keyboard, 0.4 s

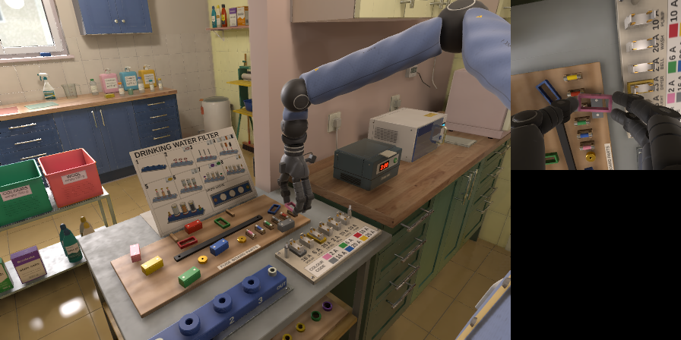R 106 514 865, 0 100 0, 46 0 -89, 52, tips 0 -39 177, 15 35 178, -15 36 178. Base. Camera 596, -1 41 91, 100 4 0

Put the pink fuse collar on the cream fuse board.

> d75 f4 s40 q9 x15
